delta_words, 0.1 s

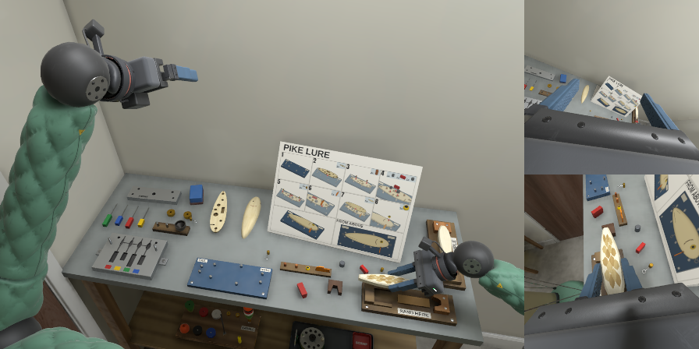R 327 948 600, -75 64 14, 18 0 98, 34. L -193 377 669, 36 52 78, 92 -36 -18, 110. Base. Camera 1879, -2 68 74, 100 3 0

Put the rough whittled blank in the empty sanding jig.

R right 46 down 1 near 17 tipaway 0 close 34 L right 0 B500500500
